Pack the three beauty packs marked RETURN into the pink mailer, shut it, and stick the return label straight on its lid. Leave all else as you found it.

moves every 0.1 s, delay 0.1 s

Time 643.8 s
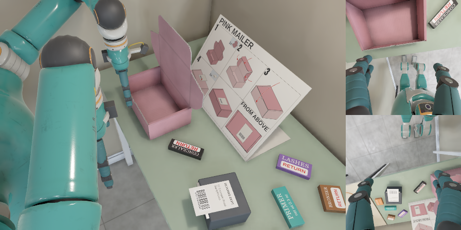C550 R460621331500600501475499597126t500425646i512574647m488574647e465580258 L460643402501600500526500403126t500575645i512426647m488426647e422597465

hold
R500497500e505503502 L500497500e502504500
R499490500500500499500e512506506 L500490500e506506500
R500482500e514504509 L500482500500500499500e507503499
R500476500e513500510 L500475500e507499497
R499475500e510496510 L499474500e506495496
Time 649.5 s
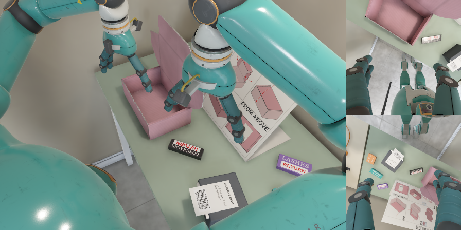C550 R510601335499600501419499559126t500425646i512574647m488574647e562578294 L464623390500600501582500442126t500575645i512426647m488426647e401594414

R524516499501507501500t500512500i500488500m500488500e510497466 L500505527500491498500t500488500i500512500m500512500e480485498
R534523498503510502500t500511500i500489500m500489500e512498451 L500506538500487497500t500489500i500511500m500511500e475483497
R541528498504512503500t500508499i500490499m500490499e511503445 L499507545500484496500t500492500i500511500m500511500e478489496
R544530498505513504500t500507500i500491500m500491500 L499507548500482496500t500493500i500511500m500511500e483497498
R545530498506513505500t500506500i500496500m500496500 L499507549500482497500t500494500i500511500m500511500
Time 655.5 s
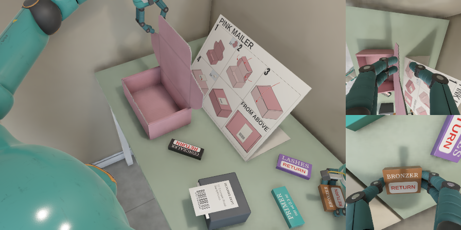C550 R610685330500600500511500599070t500455645i512542647m488542647e572608267 L480631465520597510587478544024t500521646i512480646m488480646e413592412

R484457505499498500500 L500500500
R468468509499496500500
R455484513500494500500e500488496
R450492515500494500500
R448494516500494501500
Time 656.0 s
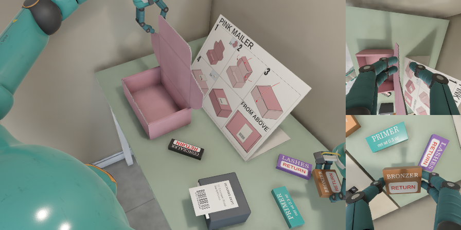C550 R594669335501600500504500600070t500455645i512542647m488542647e572601264 L480631465520597510587478544024t500521646i512480646m488480646e413592412

R448495515500493501500
R448496515500493500500
R448495516500494500500
R449495516500494501500e499499520
R449495516500493501500
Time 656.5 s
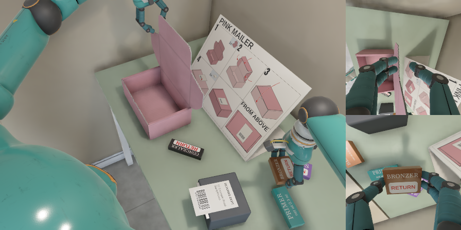C550 R565666344501600501492500600070t500455645i512542647m488542647e572601271 L480631465520597510587478544024t500521646i512480646m488480646e413592412

R448495516500493500500
R449495515500493500500
R449495515499494501500
R448495516499494501500
R448495516500493500500e489501537
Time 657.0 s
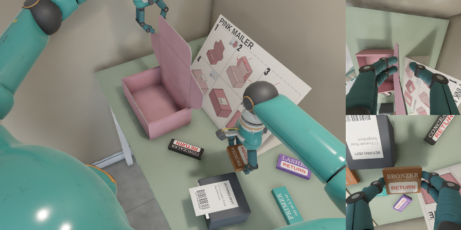C550 R536664353500600500479500598070t500455645i512542647m488542647e569603288 L480631465520597510587478544024t500521646i512480646m488480646e413592412

R449494516500493500500e485499540 L500500500
R449495516500494501500e482500541
R450496519500494501500
R453496524501494500500
R459497533501494500500
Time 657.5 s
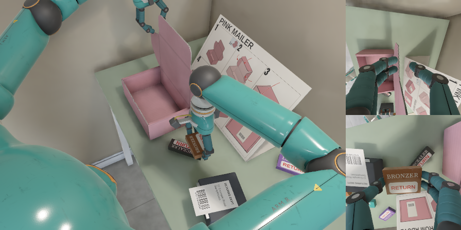C550 R508661364500600500467500594070t500455645i512542647m488542647e558604311 L480631465520597510587478544024t500521646i512480646m488480646e413592412

R466499541500495501500
R474501546500496501500
R480502550500497500500
R484502552501497500500
R484502552e458497529
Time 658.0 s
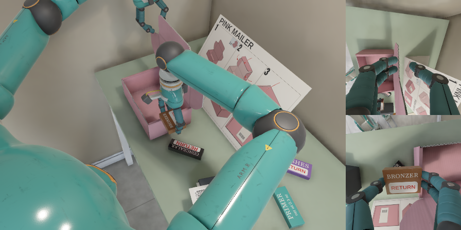C550 R492661388500600499460501591070t500455645i512542647m488542647e538605332 L480631465520597510587478544024t500521646i512480646m488480646e413592412

R485502550501498500500
R486501548501497500500
R489502539
R492501529501499500500
R496500516
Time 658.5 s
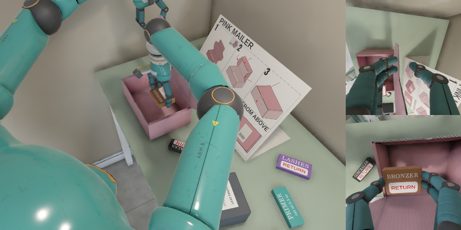C550 R485662412500600499456501590070t500455645i512542647m488542647e513604344 L480631465520597510587478544024t500521646i512480646m488480646e413592412

R500500505502499500500
hold
R501500500
R500501500
R499511499
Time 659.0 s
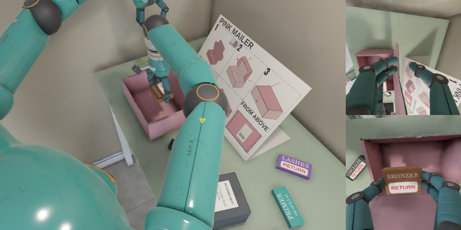C550 R485663415500600500455500589070t500455645i512542647m488542647e512605345 L480631465520597510587478544024t500521646i512480646m488480646e413592412

R498524497500501500500
R498536497
R499542499
R499538500
R500529500
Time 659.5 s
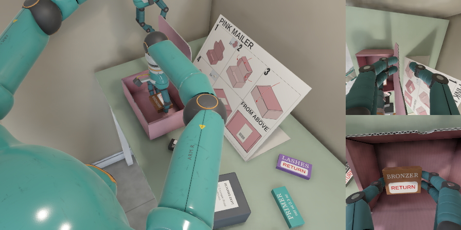C550 R484679414500600500456500590070t500455645i512542647m488542647e511615344 L480631465520597510587478544024t500521646i512480646m488480646e413592412

R500521500e495508501
R500516500t500511499i500490499m500490499
R500509500500500500500t500504500i500496500m500496500
Rt500499500i500501500m500501500
Rt500498500i500502500m500502500
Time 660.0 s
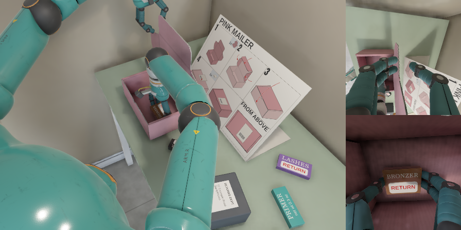C550 R484688414500600500456500590071t500454645i512542647m488542647e510618344 L480631465520597510587478544024t500521646i512480646m488480646e413592412

Rt500497500i500504500m500504500
Rt500496500i500504500m500504500
Rt500495500i500506500m500506500
Rt500497500
Rt500499500m500503500
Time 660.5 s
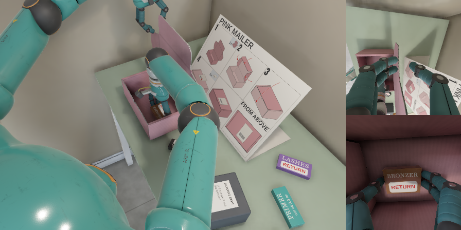C550 R484688414500600500456500590082t500449645i512548647m488548647e510618344 L480631465520597510587478544024t500521646i512480646m488480646e413592412

hold
hold
hold
R500486500
R500470500
R500457500
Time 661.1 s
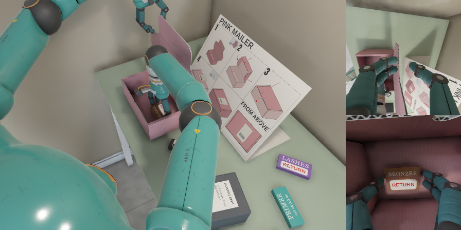C550 R484682414500600500456500590084t500449645i512550647m488550647e511615344 L480631465520597510587478544024t500521646i512480646m488480646e413592412

R500451498t500506500i500496500m500496500
R504451490500501500500t500507500m500495500e519472496
R508459480499502500500i500495500
R515477466499504500500t500502500i500495500m500495500
R519494454500505500500i500495500m500495500
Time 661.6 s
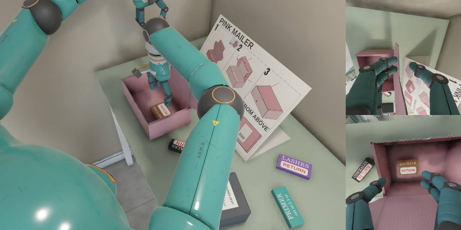C550 R487660405500600501459500591073t500455645i512545647m488545647e525603340 L480631465520597510587478544024t500521646i512480646m488480646e413592412

R522502449500505500500i500496500
R522503449499506500500t500502500e545501470
R523504450498506500500t500503500i500498500m500498500e541499467
R526504452499507500500t500508500i500495500m500495500
R531503457499508501500t500502500i500498500m500498500
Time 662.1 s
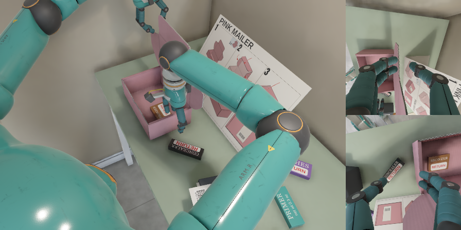C550 R500661378501600501469499595065t500458645i512540647m488540647e550604322 L480631465520597510587478544024t500521646i512480646m488480646e413592412

R538504461499509501500i500501500m500501500
R544503469499510500500i500502500
R547502475499510500500
R549502477499510500500t500499500e522494457
R550502478499510500500
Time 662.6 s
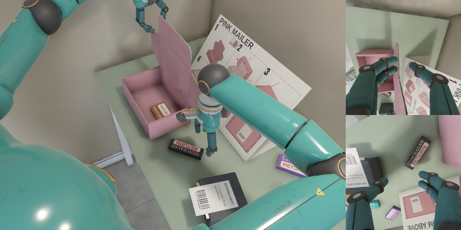C550 R524662361500600501487499599065t500458645i512541647m488541647e566603298 L480631465520597510587478544024t500521646i512480646m488480646e413592412

R549502479499511500500
R550502479499511500500
R550502479500510500500
R550501481500511500500
R551502486500512500500
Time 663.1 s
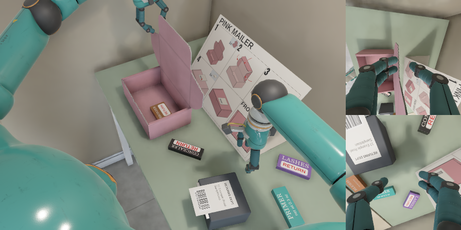C550 R551663349499600500508500600066t500458645i512541647m488541647e571601276 L480631465520597510587478544024t500521646i512480646m488480646e413592412

R552504493500512499500e502497483
R553505502500513499500e500498498
R552506510500514500500
R550506516500514500500
R546509517500513500500
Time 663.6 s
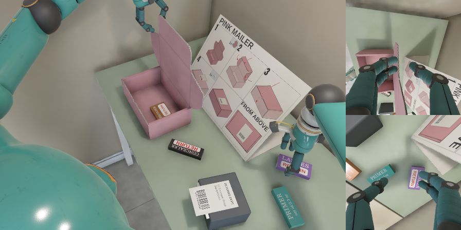C550 R580666350499600500533500594066t500458645i512541647m488541647e571602276 L480631465520597510587478544024t500521646i512480646m488480646e413592412

R536506515500510499500
R524504511500507499500
R512502506
R504500502
hold
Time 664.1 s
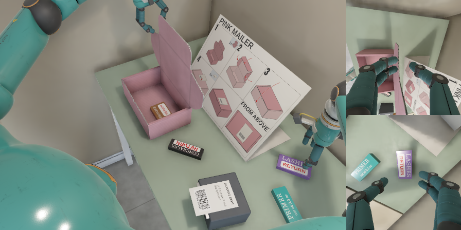C550 R592668355499600500543500590066t500458645i512541647m488541647e570605283 L480631465520597510587478544024t500521646i512480646m488480646e413592412

hold
R500512501
R501524502
R501530502
R501531502
R501528501
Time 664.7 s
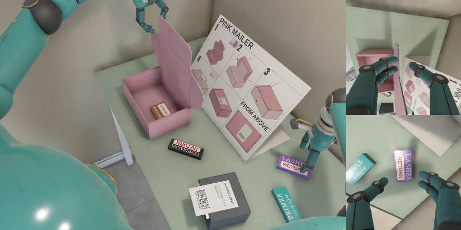C550 R592678355500600500543500590066t500458645i512541647m488541647e569611285 L480631465520597510587478544024t500521646i512480646m488480646e413592412

R500523500e499508502
R500519500e499505501
R500516501
R500510500
hold
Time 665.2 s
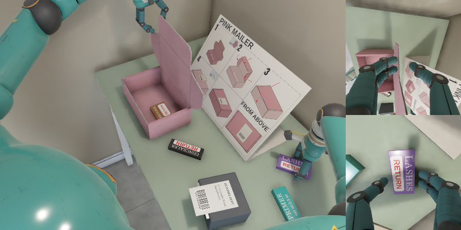C550 R593689356500600500543500590066t500458645i512541647m488541647e569615286 L480631465520597510587478544024t500521646i512480646m488480646e413592412

hold
Rt500504500i500496500m500496500
Rt500505500i500495500m500495500
Rt500505500
Rt500505500i500495500m500495500
Rt500505500i500495500m500495500
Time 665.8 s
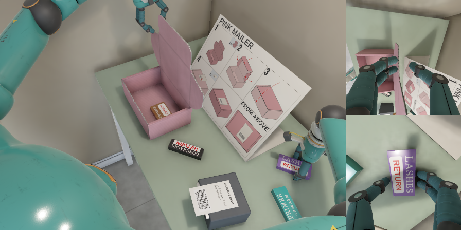C550 R593689355500600500543500590056t500463645i512536647m488536647e569615286 L480631465520597510587478544024t500521646i512480646m488480646e413592412

Rt500505500i500495500m500495500
Rt500505500i500495500m500495500
Rt500505500i500495500m500495500
Rt500499500i500499500m500495500
Rt500505499i500496499m500497499
R500501500t500510497i500493498m500493498
Rt500515496i500490498m500491498
hold
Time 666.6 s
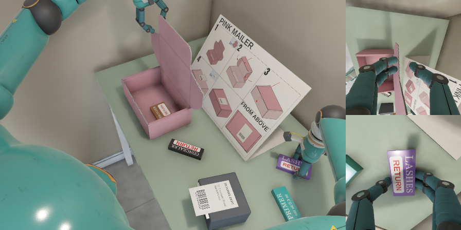C550 R593690355500600500543500590046t500468645i512531646m488531646e569615286 L480631465520597510587478544024t500521646i512480646m488480646e413592412

Ri500489498m500490498
Rt500513497
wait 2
R500487500
R499472500
R496460498500499500500
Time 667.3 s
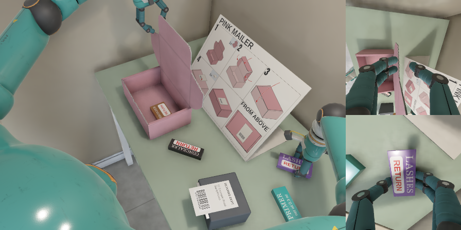C550 R592684356500600500543500590045t500469645i512531646m488531646e569612285 L480631465520597510587478544024t500521646i512480646m488480646e413592412

R489456494500497500500
R475463490500493500500
R463475485500490500500
R456483482499488500500e503484478
R453486483499487500500
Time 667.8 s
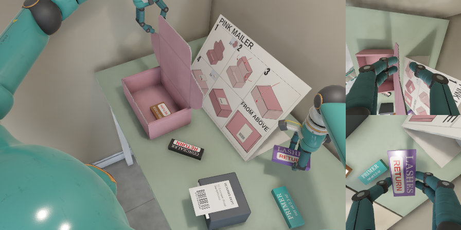C550 R577666349501600500529500596045t500469645i512531646m488531646e571602274 L480631465520597510587478544024t500521646i512480646m488480646e413592412

R451489489500487501500
R450491496500488501500
R450493504499488501500
R450496512499489501500
R451498517499489501500
